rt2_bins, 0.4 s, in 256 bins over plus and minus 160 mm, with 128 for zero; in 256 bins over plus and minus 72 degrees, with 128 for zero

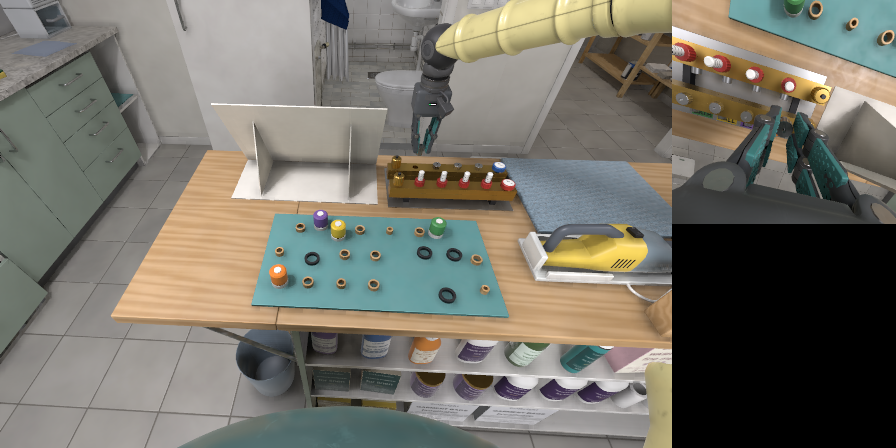R 872 -259 158, -1 0 -100, 8 100 0, 19. Base. Camera 131 -4 622, 70 -3 -72, -4 -100 0

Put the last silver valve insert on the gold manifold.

0 149 121 114 128 128 128 254 128 128 128
